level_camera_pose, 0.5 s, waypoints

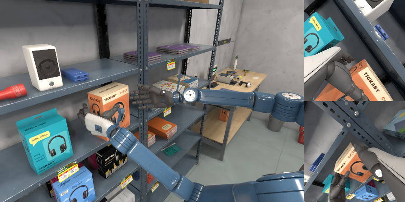R -70 405 856, -86 11 -51, -48 21 85, 42, tips 79 147 105, 38 204 137, 6 218 145, -25 205 138, -57 175 121. L -251 428 832, -9 -3 100, 100 1 9, 136, tips 21 16 175, 30 -148 177, 6 -149 177, -18 -150 172, -39 -146 147. Camera 1776, 1 42 91, 100 -1 0
R482601464414511449452521585042t500500500i500500500m500500500r500500500l500500500 L437607458491497600600501509136t500500500i500500500m500500500r500500500l500500500

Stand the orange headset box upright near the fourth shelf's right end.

R482601464414511450453520586042m500501499r500500501 L441606463469500595595501531136t501500500r500501500l500499499
